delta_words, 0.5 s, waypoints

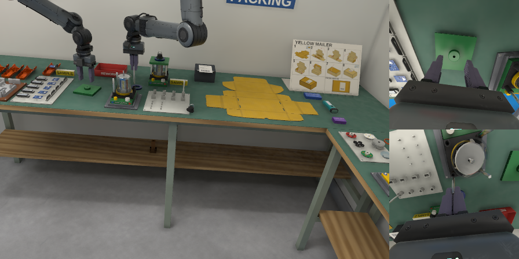R -250 545 1467, 0 100 0, -100 0 -1, 6. L -495 631 1483, 0 100 0, 97 0 -26, 50. Base. Camera 1501, 4 51 86, 100 -9 0

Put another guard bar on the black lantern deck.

R down 17 near 8 tipaway 0 close 6 L right 0 B500500500
